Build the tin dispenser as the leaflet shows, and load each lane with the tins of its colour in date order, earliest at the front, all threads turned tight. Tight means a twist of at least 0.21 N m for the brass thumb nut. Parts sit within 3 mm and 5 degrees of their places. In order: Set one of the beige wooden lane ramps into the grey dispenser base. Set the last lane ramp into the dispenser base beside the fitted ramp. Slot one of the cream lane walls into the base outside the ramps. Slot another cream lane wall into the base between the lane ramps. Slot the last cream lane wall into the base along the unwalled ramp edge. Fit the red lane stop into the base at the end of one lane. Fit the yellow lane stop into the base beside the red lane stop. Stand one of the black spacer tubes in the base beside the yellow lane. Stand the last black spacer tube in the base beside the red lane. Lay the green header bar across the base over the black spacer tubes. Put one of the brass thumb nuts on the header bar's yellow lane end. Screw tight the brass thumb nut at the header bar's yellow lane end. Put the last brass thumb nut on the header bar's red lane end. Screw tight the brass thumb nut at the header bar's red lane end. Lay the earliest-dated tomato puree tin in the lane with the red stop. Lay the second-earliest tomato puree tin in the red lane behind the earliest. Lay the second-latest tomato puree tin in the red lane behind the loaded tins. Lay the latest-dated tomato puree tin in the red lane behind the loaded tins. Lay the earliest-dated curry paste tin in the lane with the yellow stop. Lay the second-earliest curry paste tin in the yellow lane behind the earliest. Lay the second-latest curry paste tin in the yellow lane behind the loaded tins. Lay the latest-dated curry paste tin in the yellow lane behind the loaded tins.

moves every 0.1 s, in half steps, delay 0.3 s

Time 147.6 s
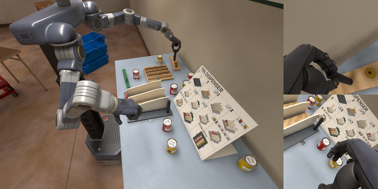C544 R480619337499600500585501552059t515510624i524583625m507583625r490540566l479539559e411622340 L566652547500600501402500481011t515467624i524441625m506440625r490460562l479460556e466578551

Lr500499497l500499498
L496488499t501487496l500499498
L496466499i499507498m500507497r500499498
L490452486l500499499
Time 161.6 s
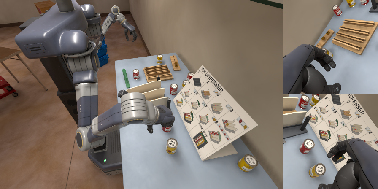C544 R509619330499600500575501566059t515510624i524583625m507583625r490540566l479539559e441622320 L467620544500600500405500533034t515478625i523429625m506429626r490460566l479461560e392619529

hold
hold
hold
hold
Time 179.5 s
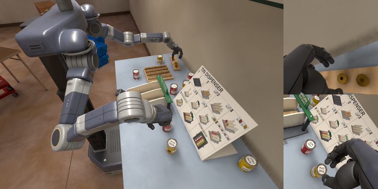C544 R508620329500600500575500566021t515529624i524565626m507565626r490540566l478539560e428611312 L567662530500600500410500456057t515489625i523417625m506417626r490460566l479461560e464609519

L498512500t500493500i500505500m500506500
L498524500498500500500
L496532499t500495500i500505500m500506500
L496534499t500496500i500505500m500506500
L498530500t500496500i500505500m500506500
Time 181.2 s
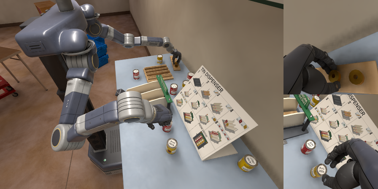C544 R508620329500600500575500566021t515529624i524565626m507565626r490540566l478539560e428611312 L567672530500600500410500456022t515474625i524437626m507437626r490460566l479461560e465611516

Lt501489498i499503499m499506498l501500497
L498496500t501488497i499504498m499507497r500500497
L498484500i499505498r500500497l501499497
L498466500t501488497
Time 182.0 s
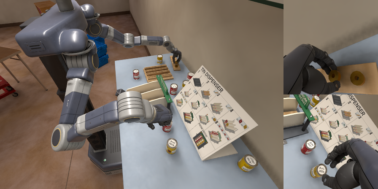C544 R509620329500600500575500566021t515529624i524565626m507565626r490540566l478539560e428611312 L567667530500600500410500456020t516473625i524437625m506438626r490460561l479460555e464610518

L500488502i499505499r500499498l500499498
Lt500486496m500508497
Lr499499499l500499499
L496500499i499506498l500499499
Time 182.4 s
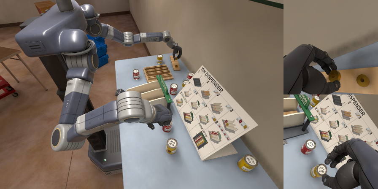C544 R508620329500600500576500566021t515529624i524565626m507565626r490540566l478539560e428611312 L567659530500600500410500456020t516472625i524437625m506438626r490459558l479460553e464609519

Lt500486496 B500499500
Lr500499499 B500492500
Lt500485496 B500480500
B500466500
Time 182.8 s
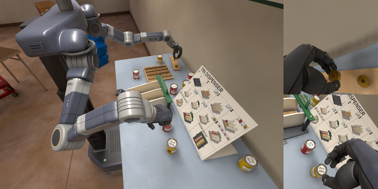C544 R508620329500600500575500566021t515529624i524565626m507565626r490540566l478539560e428611311 L567659530500600500410500456020t516472625i524437625m506438626r490458556l478458551e464609519

Lm500509496 B500455500
B500449500
B499448500
B499453500
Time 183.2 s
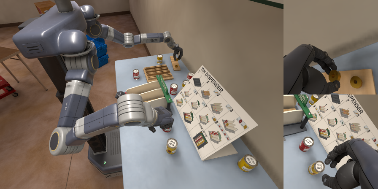C544 R510619320500600499575501566021t515529624i524565626m507565626r490540566l478539560e430611298 L569660521500600499410500456020t515472625i524437625m506438626r490457556l478458551e467609506

B500462501
B500474501
B500487500
hold
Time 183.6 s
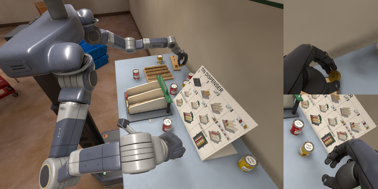C544 R514620296500600501575500566021t515529624i524565626m507565626r490540566l478539560e434611277 L573659497500600500410500456020t515472625i524437625m507438626r490457556l478458551e470609485

hold
hold
hold
hold
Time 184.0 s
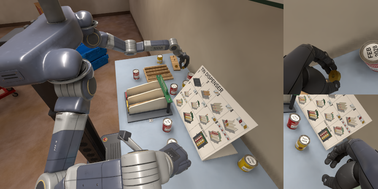C544 R515620292500600500575500566021t515529624i524565626m507565626r490540566l478539560e435611274 L574660493500600500410500456020t515472625i524437625m507438626r490457556l478458551e471609482

hold
hold
hold
L490486488
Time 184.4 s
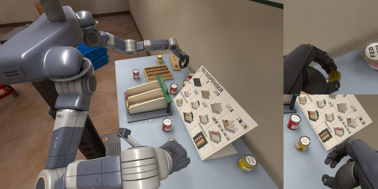C544 R515620292500600500575500566021t515529624i524565626m507565626r490540566l478539560e435611274 L574659493500600500410500456020t515472625i524437625m507438626r490457556l478458551e471609482

L483472469500498500500
L474466441500494500500
L465466419500492500500
L461468410500492500500
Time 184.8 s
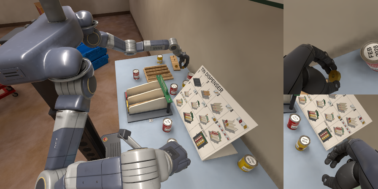C544 R515620292500600500575500566021t515529624i524565626m507565626r490540566l478539560e435611274 L573657491500600500410500456020t515472625i524437625m507438626r490457556l478458551e470610483

L459468408500492500500e498514487
L459466408500492502500e506506487
L459466408500492502500t501484496e514504480
L459466406498492502500e519502475
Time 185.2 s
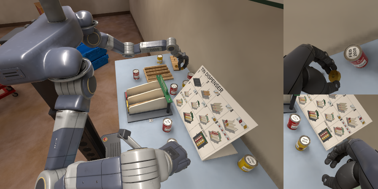C544 R515620292500600500575500566021t515529624i524565626m507565626r490540566l478539560e435611274 L566650473501600500413501451020t515472625i524437625m507438626r490457556l478458551e467615481

L459466406498492502500e523500471
L459466408500492502500e528496466
L459466408500492500500e531492463
L459466408500492500500
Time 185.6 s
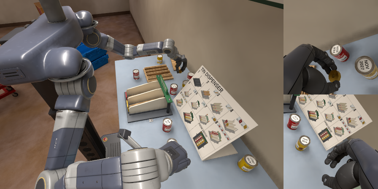C544 R515620292500600500575500566021t515529624i524565626m507565626r490540566l478539560e435611274 L557643452501600499416500445020t515472625i524437625m507438626r490457556l478458551e470616476

L461466408500492502500
L461466408500492502500
L461466410500494500500
L464468417500494500500e534480445
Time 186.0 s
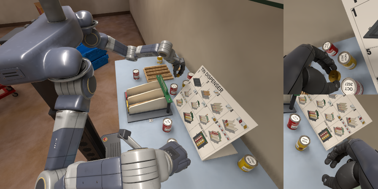C544 R515620292500600500575500566021t515529624i524565626m507565626r490540566l478539560e435611274 L549635431501600500420500440020t515472625i524437625m507438626r490457556l478458551e477614466

L464472423500494500500e541452462
L465478421500494502500e556406483
L462484416498492502500e559382476
L462506423498488502500e541410460
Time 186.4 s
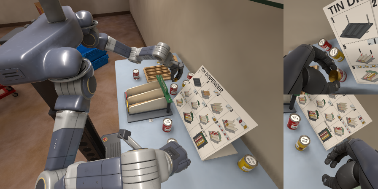C544 R515620292500600500575500566021t515529624i524565626m507565626r490540566l478539560e435611274 L541628411501600500423501436020t515472625i524437625m507438626r490457556l478458551e486608455

L470542438500488502500e522450455
L480560460500492500500e509476469
L492554486498496500500e502494488
L498534502
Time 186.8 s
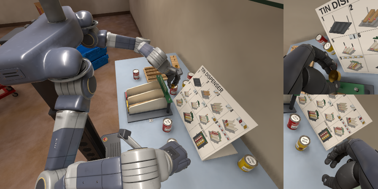C544 R515620292500600500575500566021t515529624i524565626m507565626r490540566l478539560e435611274 L534628393500600500428500430020t515472625i524437625m507438626r490457556l478458551e495589448

L497514506
hold
L498498500500500500500
hold
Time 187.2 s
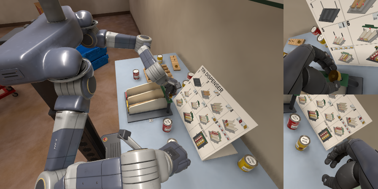C544 R515620292500600500575500566021t515529624i524565626m507565626r490540566l478539560e435611274 L532639390500600500430500428020t515472625i524437625m507438626r490457556l478458551e495589447

hold
hold
L497500504504500503500
L498502502505500505500
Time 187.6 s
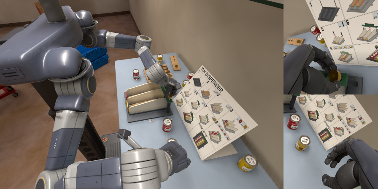C544 R515620292500600500575500566021t515529624i524565626m507565626r490540566l478539560e435611274 L532639390500600500430500428020t515472625i524437625m507438626r490457556l478458551e495589446

L498502500503500505500
L498502500504500503500
L498504502
L497506504500500500500
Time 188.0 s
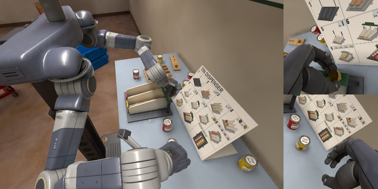C544 R515620292500600500575500566021t515529624i524565626m507565626r490540566l478539560e435611274 L532639390498600502431500428020t515472625i524437625m507438626r490457556l478458551e495589445

L497508504
L498508502
L498508502
L498508502
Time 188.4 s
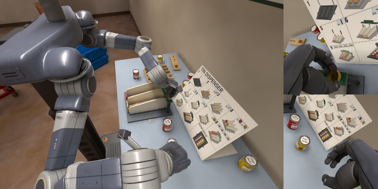C544 R515620292500600500575500566021t515529624i524565626m507565626r490540566l478539560e435611274 L532641390496600503431500428020t515472625i524437625m507438626r490457556l478458551e495590444

L498506502
L498504502498518502500
L498502500498548502500e499490544
L498500500498570502500
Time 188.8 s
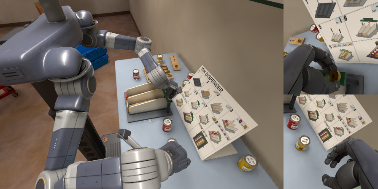C544 R515620292500600500575500566021t515529624i524565626m507565626r490540566l478539560e435611274 L532643390497600503431500428020t515472625i524437625m507438626r490457556l478458551e495591444

L496500501498580502500e489488575
L496500501498564502500
L496500499498530502500
hold
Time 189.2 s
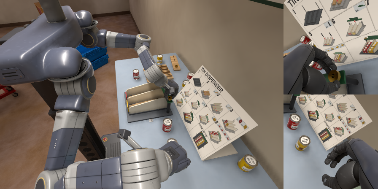C544 R515620292500600500575500566021t515529624i524565626m507565626r490540566l478539560e435611274 L532643390496600504408498461020t516472625i524437625m507438626r490457556l478458551e493588457

hold
hold
Lt500492498i500503499m499505498
Lt500501500i500501500m500501500
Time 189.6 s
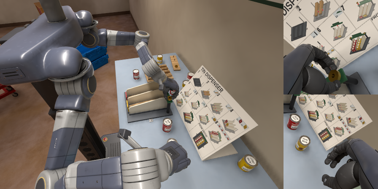C544 R515620292500600500575500566021t515529624i524565626m507565626r490540566l478539560e435611274 L532643390497600504402497481020t516472625i524437625m507438626r490457556l478458551e492588461

Lt500502500i500498500m500499500
Lt500503500i500497500m501497500
Lt500503500i500496500m500496500
Lt500503500i500496500m500496500
Li500498500
Lm500497500r500501502l500501501
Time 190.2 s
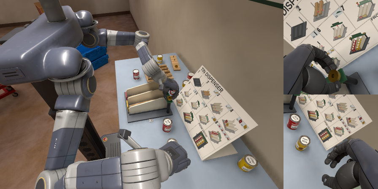C544 R515620292500600500575500566021t515529624i524565626m507565626r490540566l478539560e435611274 L532643390496600503402497481025t516475625i524435625m507435626r490457556l478458551e492588461

Lt499499500m500499499r500503503l501503503
Lr500502506l500501504
L500500486498500498500r500501504l500501503
L503500458495498493500r500500503l500499504e510500465
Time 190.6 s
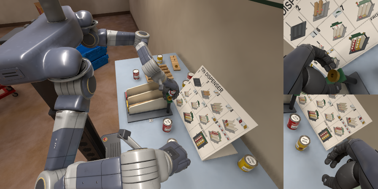C544 R515620292500600500575500566021t515529624i524565626m507565626r490540566l478539560e435611274 L532643390496600503402497481031t516477625i524432625m507431626r490459557l478459552e492588461

L511500471493498493500i500499500r500500502l501501504
L526500529r500500502l501501504
L510498571r500500502
L468498578r500500502e473502575
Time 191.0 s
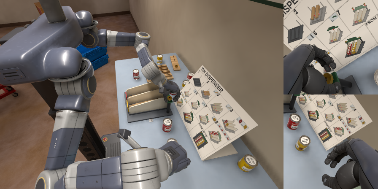C544 R515620292500600500575500566021t515529624i524565626m507565626r490540566l478539560e435612274 L534643384500600500402500480030t515476625i524432625m507431625r490460562l478460557e494588457

L450500546t492494499r500500502e485500540
L451500477t495495498r500500502e508504477
L481500432t499498499e523502435
L524500419i500503500e525494425
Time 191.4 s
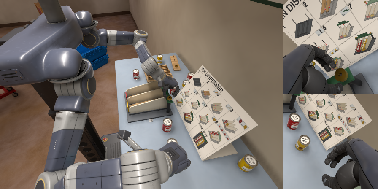C544 R515620292500600500575500566021t515529624i524565626m507565626r490540566l478539560e435611274 L530643396500600499402500480031t516477625i524431625m507431625r490460565l479461559e489589469

L541500452500504502500i501510499e513496458
L539498521m500505499e495498519
L512498571i500501500e481500562
L468498580e473504573
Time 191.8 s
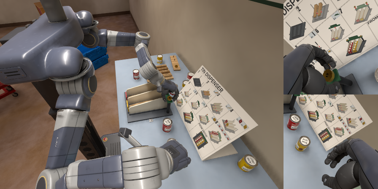C544 R516620292499600500575500566021t515529624i524565626m507565626r490540566l478539560e435612274 L533644384500600500402500480029t515475624i524431626m507430625r490460566l479461559e493589457

L451500548i500499500e483506540
L453500476t496496500e508504475
L484500430t499499500
L524500417
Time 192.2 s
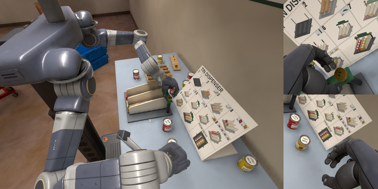C544 R515619293500600500575500566021t515529624i524565626m507565626r490540566l478539560e435611274 L530643397500600499402500480029t516476624i524432625m506432625r490460566l479461559e489589469

L541500452i500509499
L537498521e497492518
L513498569i500501500e484494560
L470500580e474504571
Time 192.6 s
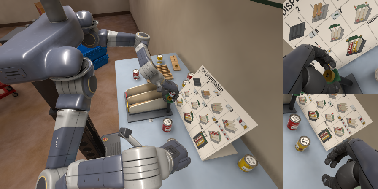C544 R516620292499600500575500566021t515529624i524565626m507565626r490540566l478539560e435611274 L533644384500600500402500480029t515475624i524431625m506431625r490460566l479461559e493590457

L451500548e483506540
L453500476t496496499e508506475
L482500430t499499500e524502433
L524500417e525496425
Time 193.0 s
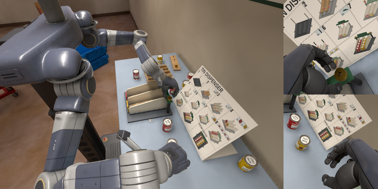C544 R515619293500600500575500566021t515529624i524565626m507565626r490540566l478539560e435611274 L530644397500600499402500480029t515476624i524432625m506432625r490460566l479461559e489590469

L541500452t501500500i501509499
L537498519
L513496569
L468500580i499500500e474502571
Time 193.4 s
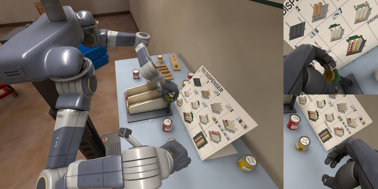C544 R516620292499600500575500566021t515529624i524565626m507565626r490540566l478539560e435612274 L533644385500600500402500480029t514475624i524431625m506431625r490460566l479461559e493589457

L451500548t492496500
L453500476t495496499
L482500428t499499500i500499500
L524500417e525496423
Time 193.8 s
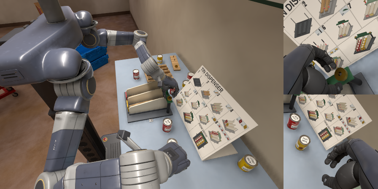C544 R515619293500600500575500566021t515529624i524565626m507565626r490540566l478539560e435611274 L530644397500600499402500480029t516476624i523432625m506432625r490460566l479461559e489590469

L541502452i501509499e515490458
L537498521e497492518
L513496569i500501500e481500564
L470498580e474504571
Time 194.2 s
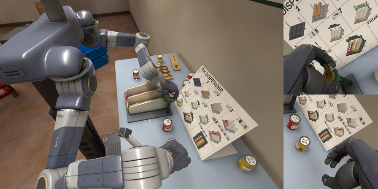C544 R516620292499600500575500566021t515529624i524565626m507565626r490540566l478539560e435611274 L533644384500600500402500480029t515475624i523430626m506431625r490460566l479461559e493590457

L451502548t492496499e483506538
L453500476t496496499e508506475
L482500428t499499500e524504433
L524500417e525496425
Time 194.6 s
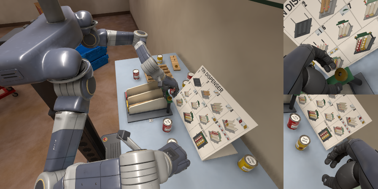C544 R515619293500600500575500566021t515529624i524565626m507565626r490540566l478539560e435611274 L530644397500600499402500480030t515476625i523432625m506432625r490460566l479461559e489590469

L541502452t501500500i501509499
L537498521
L512496571
L470498580i500499500e474502571
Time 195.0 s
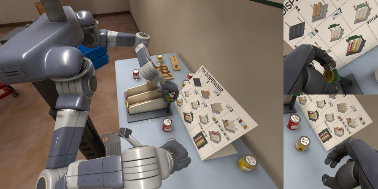C544 R516620292499600500575500566021t515529624i524565626m507565626r490540566l478539560e435612274 L533644384500600500402500480029t514475624i523431626m506431625r490460566l479461559e493590457

L451502546t492496499i500499500e485500538
L453500476
L482500430t499499500
L524502417
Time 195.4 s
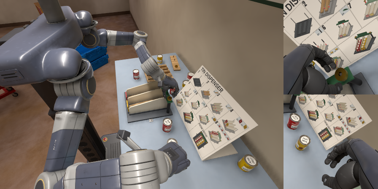C544 R515619293500600500575500566021t515529624i524565626m507565626r490540566l478539560e435611274 L530644397500600499402500480030t516476624i524431626m506432625r490460566l479461559e489590469

L541502452i501509498e514494456
L537498521i500504499e497492518
L513498569i500501500e484496560
L468500578e476500571
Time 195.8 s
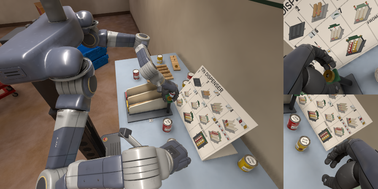C544 R516620292499600500575500566021t515529624i524565626m507565626r490540566l478539560e435611274 L533644384499600500402500480030t515475624i524431625m506431625r490460566l479461559e493590457

L451500546e483506538
L453500476t496496499e506510475
L479500448t499499500e519502450
L514500464
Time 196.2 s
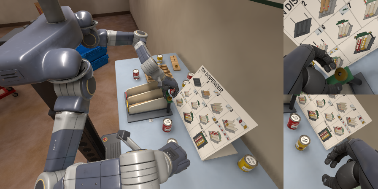C544 R515619293500600500575500566021t515529624i524565626m507565626r490540566l478539560e435611274 L530644397500600499402500480030t515476625i524432625m506432625r490460566l479461559e489590469

L523500482t501500500i501508499
L511498498i500507499
Li500502500
Li500499500
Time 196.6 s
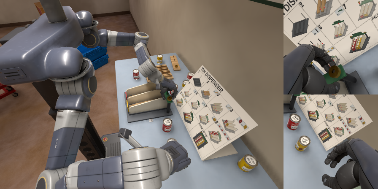C544 R516620292499600500575500566021t515529624i524565626m507565626r490540566l478539560e435612274 L531644390500600500402500480029t514475624i524430626m506432625r490460566l479461559e491590463

hold
hold
L505500468
L515500450
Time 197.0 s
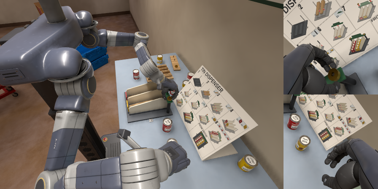C544 R515620292500600500575500566021t515529624i524565626m507565626r490540566l478539560e435611274 L531644390500600500402500481029t515475624i524431625m506432625r490460566l479461559e491590463

L523500494
L525500553e491490543
L493500578500500498500
L455500571t495497500
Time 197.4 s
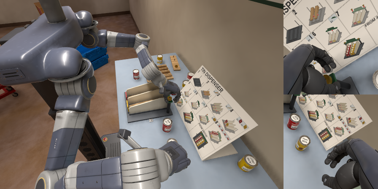C544 R515620292500600500575500566021t515529624i524565626m507565626r490540566l478539560e435611274 L535644385500600500402500481029t515475624i524431625m506432625r490460566l479461559e493591458

L450500518t492493499
L462500451t497497499
L501502423t499499500e525498427
L535502427i501505499e521492435
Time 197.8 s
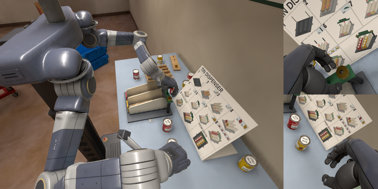C544 R515619293500600500575500566021t515529624i524565626m507565626r490540566l478539560e435611274 L529644396501600500402501480030t516476625i524431625m506432625r490460566l479461559e489591468

L541498485i500506499e506492489
L530498550i500502500e488498545
L493498578e478500567
L457500572i500499500
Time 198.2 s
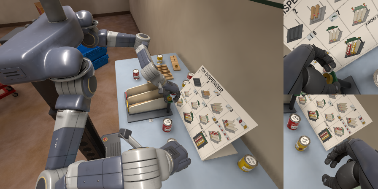C544 R516620291499600500575500566021t515529624i524565626m507565626r490540566l478539560e435612274 L535645385500600501402500481029t515475625i524431625m506431625r490460566l479461559e493590458

L452500518t492493499
L462500449t497497499
L501502421e525500427
L535504427t499500500i500505500e521492435
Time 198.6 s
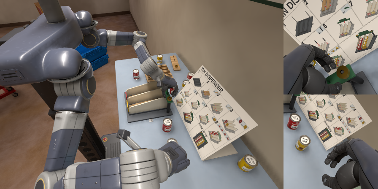C544 R515619293500600500575500566021t515529624i524565626m507565626r490540566l478539560e435611274 L529644396501600500402501480029t515476625i524431625m506432625r490460566l479461559e489591468

L541498483e506492487
L530496550t501501500e488498545
L491498578e478502569
L455500571t495497499e475506563
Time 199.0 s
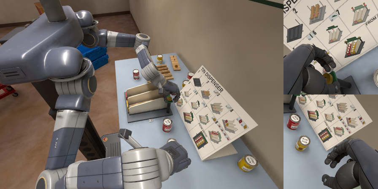C544 R516620291499600500575500566021t515529624i524565626m507565626r490540566l478539560e435611274 L535645385500600501402500481029t514475624i524431626m506431625r490460566l479461559e493590458

L453500516t492493499e494506511
L464500449t497497500e517506450
L501502421t499499500e525502425
L535502425i501504499e522494433
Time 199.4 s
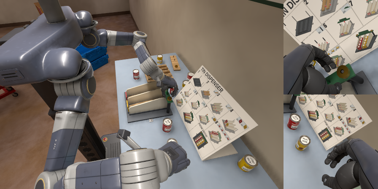C544 R515619293500600500575500566021t515529624i524565626m507565626r490540566l478539560e435611274 L529644396501600500402501480029t515476624i523432626m506432625r490460566l479461559e489591468

L541500483i501506499
L530498550i500501500
L491498578
L457498572i500499500e477500563
